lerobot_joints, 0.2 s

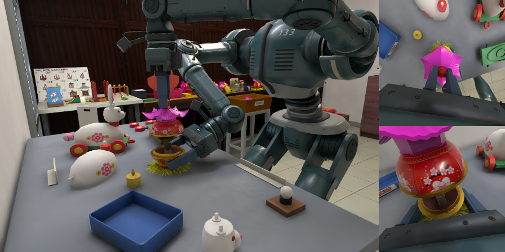R joints 91 -9 -126 88 -151 89 128, 537 45 22, 91 -15 -39, -16 -99 1, 84. L joints 104 13 -97 68 -76 92 -164, 535 43 169, 0 0 -100, -63 -78 0, 19. Torso joints 257. Base. Camera 798 576 262, -51 -82 -26, -85 53 -3
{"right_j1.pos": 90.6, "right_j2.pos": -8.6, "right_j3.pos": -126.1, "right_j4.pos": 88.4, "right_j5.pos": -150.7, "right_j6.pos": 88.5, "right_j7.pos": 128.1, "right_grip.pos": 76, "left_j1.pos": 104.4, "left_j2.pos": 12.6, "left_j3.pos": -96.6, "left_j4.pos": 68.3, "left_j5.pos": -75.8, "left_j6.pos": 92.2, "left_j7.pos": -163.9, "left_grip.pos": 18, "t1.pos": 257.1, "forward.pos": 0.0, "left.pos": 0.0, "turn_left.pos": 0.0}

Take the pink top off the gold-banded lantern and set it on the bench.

{"right_j1.pos": 90.6, "right_j2.pos": -8.7, "right_j3.pos": -126.1, "right_j4.pos": 88.4, "right_j5.pos": -150.7, "right_j6.pos": 88.6, "right_j7.pos": 128.1, "right_grip.pos": 67, "left_j1.pos": 104.3, "left_j2.pos": 14.7, "left_j3.pos": -96.9, "left_j4.pos": 69.5, "left_j5.pos": -76.0, "left_j6.pos": 92.0, "left_j7.pos": -161.6, "left_grip.pos": 0, "t1.pos": 257.1, "forward.pos": -0.1, "left.pos": 0.0, "turn_left.pos": 0.0}
